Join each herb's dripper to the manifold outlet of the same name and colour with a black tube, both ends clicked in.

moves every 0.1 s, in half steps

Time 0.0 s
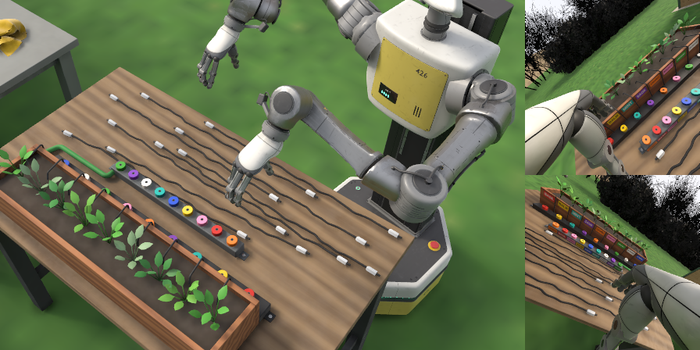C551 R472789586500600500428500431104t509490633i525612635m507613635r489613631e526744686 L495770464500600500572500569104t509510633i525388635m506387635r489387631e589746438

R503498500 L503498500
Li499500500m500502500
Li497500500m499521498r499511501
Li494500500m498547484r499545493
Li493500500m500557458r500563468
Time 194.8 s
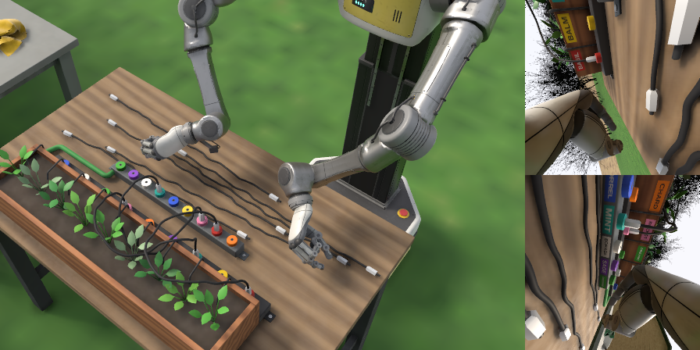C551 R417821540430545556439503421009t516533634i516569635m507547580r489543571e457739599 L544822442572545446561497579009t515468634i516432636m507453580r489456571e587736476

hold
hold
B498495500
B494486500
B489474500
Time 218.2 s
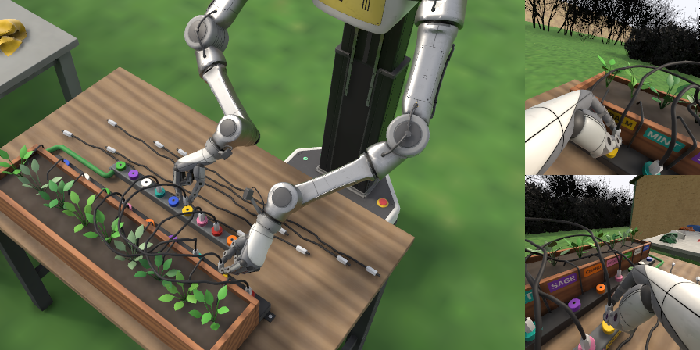C551 R451814485488584448401494513001t517539634i518563636m507549567r489547560e462758592 L480816432430571500496496600000t517460634i518436636m507452567r488453560e592754491

R501520504t493520492i502480492 L501518504t509483494i502519492
R501512502t494519493i500483493 L502512503t509483494i503518493
R501510502t494519493i500483493 L503510500t509483494
R501512502t494519493i503482493 L501512502t509483494
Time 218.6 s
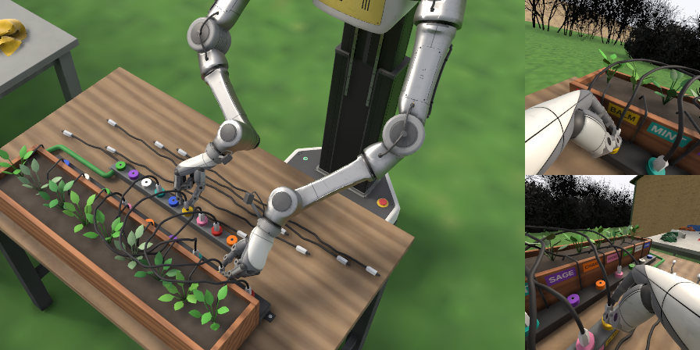C551 R451818485488585448401494513001t517539634i519563636m507549568r489547560e464759592 L480819433430571500496496600000t517460634i517436636m507452567r488453560e591756493

R501514502t494519493 L500514503t509483494
R500510503t494520492i502481492 L502510503t509482493i503520492
Rt495524490i501478490 Lt509479492i504524490
Rt496527488i502474487 Lt509475489i505528487
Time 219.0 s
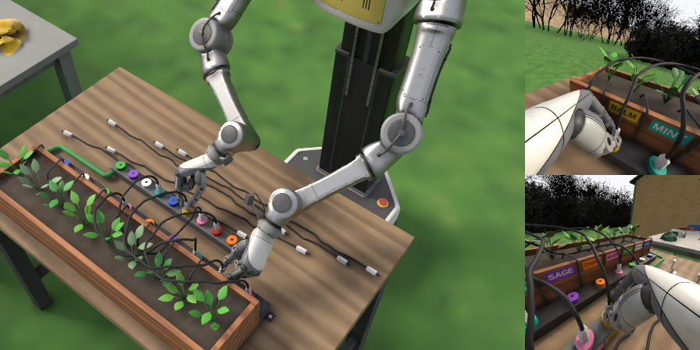C551 R452820485488585448401494513001t517539633i520563636m507549568r489547560e465760592 L480821433429571500496496600000t517460633i517436636m507452567r488453560e590757494

Rt497531486i503469485 Lt510471487i507532484
Rt498535483i503465481 Lt510467483i507536480
Rt498536481i506463479 Lt510466483i508538479
Rt498538480i507461477 Lt510464481i509539478
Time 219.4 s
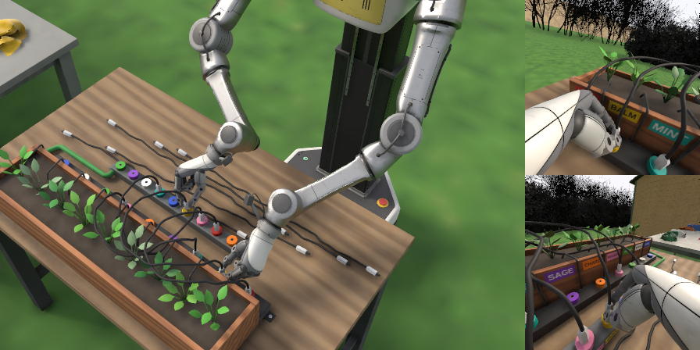C551 R451820485488585448401494513000t517540633i518563635m507549568r489547560e465760592 L480821433429571500496496600000t517459633i517436635m507452567r488453560e589757494

Rt498537480 Lt510464481
Rt498537480 Lt510464481
Rt498537481 Lt510465481
R501506502t497535482i506461478 L501506502t510466482i509538479
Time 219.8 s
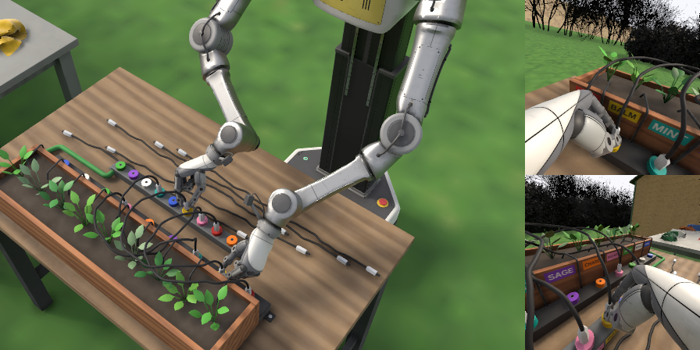C551 R451820485488585448401494513000t517541633i518564635m507549568r489547560e465760592 L480821433429571500496496600000t517459633i517436636m507452567r488453560e589757494

R501510502501500504500t497534483i506463479 L500510503496500498500t509467483i508537480
R501516502501500509500t496533483i506464480 L500516503490500497500t510469485i508536481
R500522503503500510500t496532484i505465481 L498520501487500499500t509469485i507535482
R500524503503500510500t495532484 L503524500489500498500t509470485i507534482
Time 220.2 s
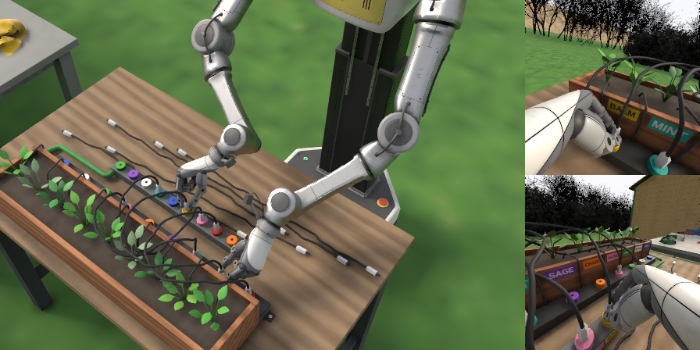C551 R452821485484584448401489513000t517540633i518563635m507549568r489547560e467760591 L479821433429571496496502600000t517459633i517436635m507452567r488453560e588759497

R497528502501500509500t495531485i505465482 L503528498492500499500t504469485
R496532501503500508500t503531486i505466483 L502532496493498498500t504469485
R494534502t503531486 L500528497494498499500t503469485i506533483
Rt503530486 Lt503468485e487512519
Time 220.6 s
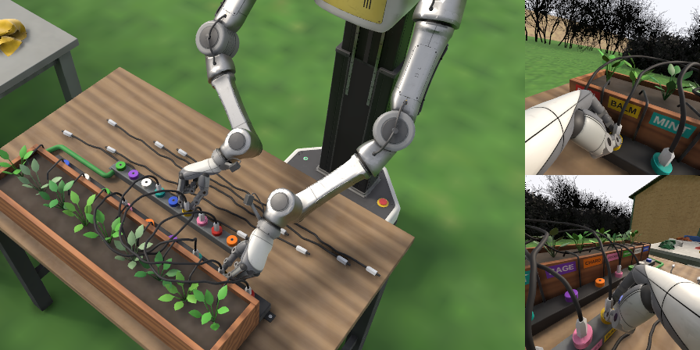C551 R452823486479583448402484512000t517542632i518565636m507549568r489547560e469761590 L480823433429570492496507600000t517459633i517437635m507452567r488453560e585761500

R493514500501502494500t503529486i506466482 L502516496506498498500t503469485
R493504500501502487500t503529487e486494505 L500508497513498498500t504469485
R494502499t503529487 L499506498510500497500t504469485
Rt503530486i506467483 Lt504469486
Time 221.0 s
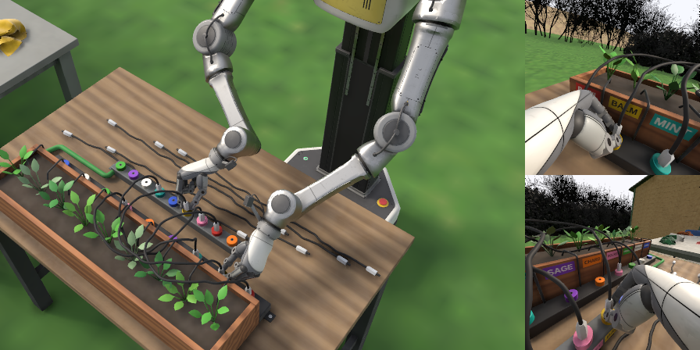C551 R452823485484584448401489513000t517540633i517563635m507549568r489547560e467761590 L480823433429571497496501600000t517460633i518437635m507452567r488453560e587761499

R498504501502500499500t503531486i506468484 Lt504469486
Rt503531486 L500506500t504469486
Rt504531486 Lt504469486
R498504501500500500500t502525489i504474488 Lt503474489i504527488
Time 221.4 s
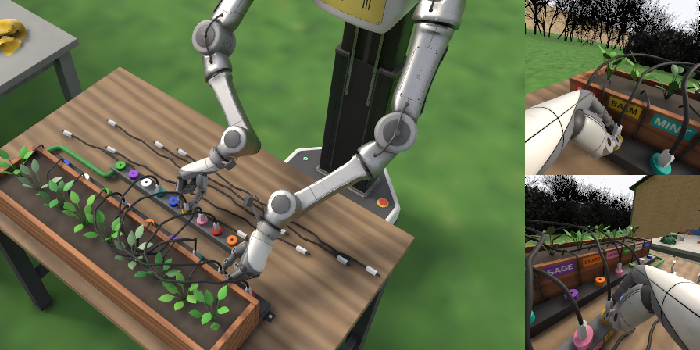C551 R452823485484584449401490513000t517541633i518564635m507549568r489547560e467761590 L480823433430571497496501600000t517460633i518437635m507452567r488453560e587760499

R498502501t501510497i501489497 L501502502t501490497i501511497
R500498500t500499500i499500500 L502496503t500501500i500499500
Ri499500500
R501496502t500499500i500500499 L500494503
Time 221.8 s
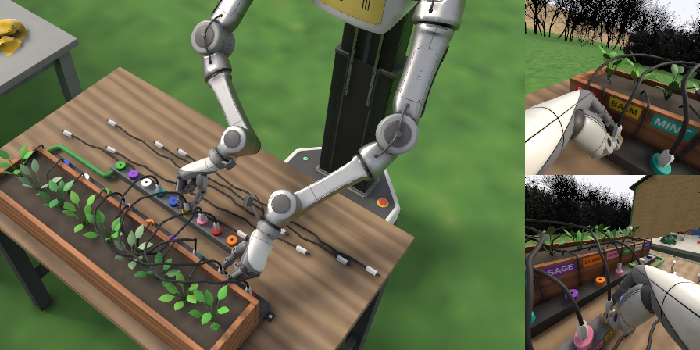C551 R452823485485585449401490513003t517538633i517565636m507549568r489547560e467761591 L480823433430571497496501600003t517462634i518435636m507452567r488453560e588760498

R500482500499500496500i500500499 L496478501500500490500t500500499i500500499
R499466498497500490500t500498500i500502500 L493462500501500477500t500502500i500498500
R498460497497500485500t499497500i500503500 L490454500500500470500t500502500i500497500
R498466497498500487500t499497499 L491460501502500469500t500502500
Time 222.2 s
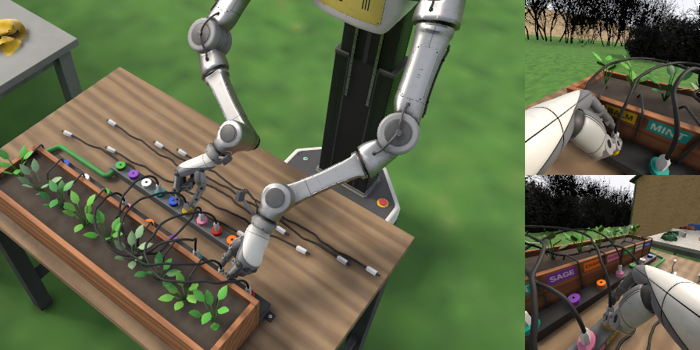C551 R452817485490585448401496513006t516536633i517568636m507549568r489547560e464759592 L479818432439579497496501600006t516464634i518433635m507452567r488453560e587755493

R496476498499500491500t500498500i500501500m500500501r500499501 L494474502502500479500i499500500
Rm500498504r500498505 Lt500502500i499500500m500501505r500502505
Rt500498501m500496506r500497507 Lm500501506r500501505
R504500502m500499505r500497507 L502496503t500502501m500501505r500501506
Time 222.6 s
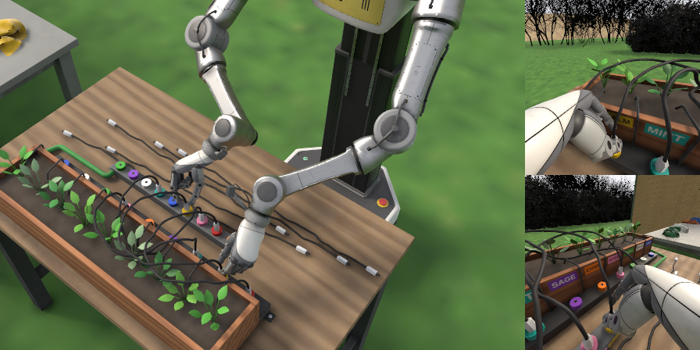C551 R451815484493585447401500513008t516534633i517569636m507547572r489545565e463758593 L478815432447585497496500600008t516466633i517432635m507453571r488454564e585751491

Rm500500503r500499506 Lr501501505
Ri499499500m499500502 Lm500502505r501501505
Ri499498500m499500506 Lt500499500m499500507r500502504
R501498504t500504501i500494500r500500501 L504498502t501495500i500504500
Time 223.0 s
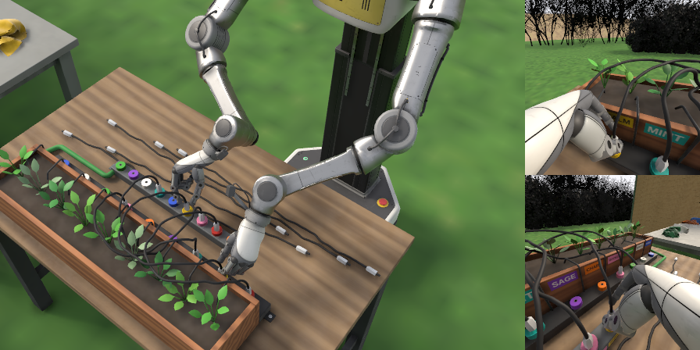C551 R451815484493585447401500513008t516533634i516569636m507546576r489544571e463758593 L478815432447585497496500600008t516467634i517432635m507454577r489456570e585751491

R502498506i501494500m500501504 L507498502r500501501
R502498506t501504500i501493500 L507498502t501495500i500505500
Rt501506500i501494500 L504498502t501496500i500505500
R501500502t501506500i501493500e497494492 Lt500496500i500505500
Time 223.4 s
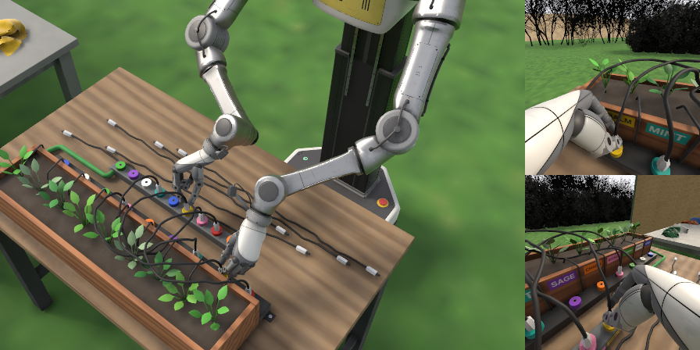C551 R451815485493585447401500513000t516538635i517561636m507547580r489544571e463759593 L479815432447585497496500600000t517461634i517437636m506453580r489457571e586751490

Rt501505500i501493499 L501500502t501496500i501505500
Rt501506499i501493498 Lt501496500i501505500
R500502503t501508499i500497499 Lt501495500i501506500
R501510504t501509497i501491497 L502508503t501494500i501507499
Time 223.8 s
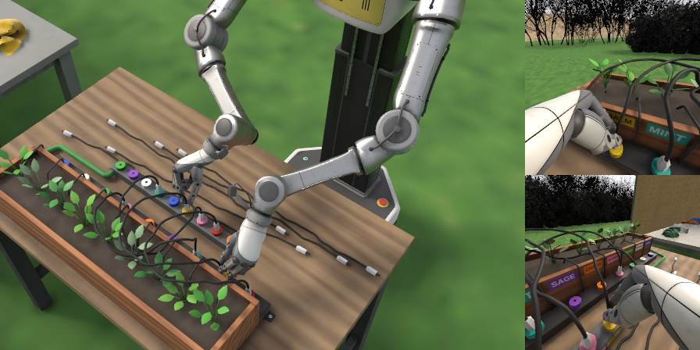C551 R451815485493585447401500513000t517541635i518560637m507547580r489544571e462758593 L479815432447585497496501600000t517460635i518441637m506453580r489457571e586751490

R501518504t503524490i505474489m500500497r500500498 L502518503t501495499i500504499
R502524506t504534484i507463482r500500497 L502524503t502481493i503518493m500500499r500500499
R499530506t503528488i506469486m500500496r500500497 L504530502t504467485i506534484m501500496r500500497
R498536504t503523491i505475490m500500497r500500497 L506536501t503472489i505528488
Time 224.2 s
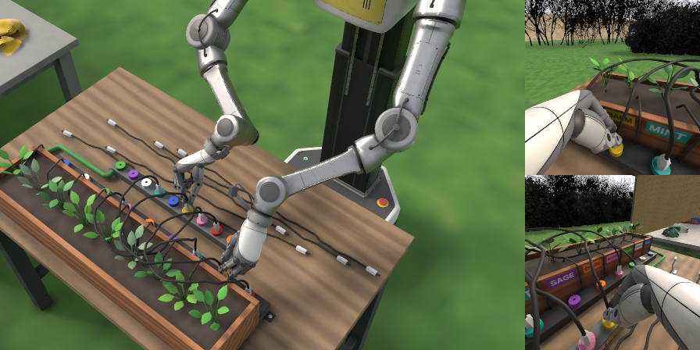C551 R452816485493584446401500513000t517541635i518557636m507547577r489544568e463759593 L479816433446584497496501600000t517459635i518442636m507453579r489457570e585752492

R500542503t502518494i503482493m500500497r500500497 L504542499t503478492i504522491m500500497r500500497
R498538501t501512496i502488496r500501498 L502536499t502482494i503516494m500500497r500499497
R501534504t502512497r500501500 L504534502502498496500t502488496i502511496m500500498r500499498
Rt502513497m500500501 L506536501t502488496m500500499r500499500
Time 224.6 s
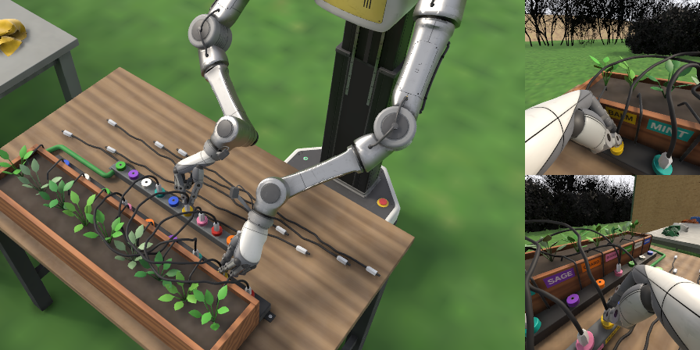C551 R451817486492584446401500513000t517540635i520555636m507547574r489544566e463759593 L480817433446584497496501600000t517459635i518441637m507453574r489456566e584753493

R502532503t502513497m500500502r500500502 L507534500t501489497m500500501r500500501
R502528503 L506528501t501488497m500500502
R503524500 L503524500t501488497
R502522499 Lt501488497r500500501
